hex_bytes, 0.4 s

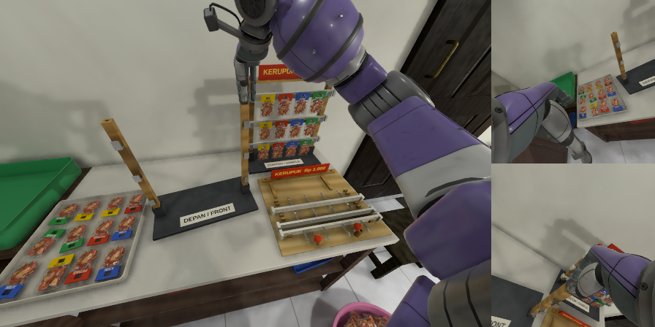R -6 151 460, 0 100 0, -15 0 99, 0, tips 14 42 124, 20 50 125, 4 48 125, -13 47 122. L -426 135 -51, 0 100 0, 53 0 -85, 96, tips 15 12 123, 21 -106 124, 4 -106 125, -13 -107 122. Base. Head -32 40. Camera 1274, 0 64 77, 100 0 0

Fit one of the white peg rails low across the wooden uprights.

7C07A76C4800800800CB87FA71182C8019088247F88C580B80F8B6801800800800800800800000800800800800800800800800800800800800800800800800800
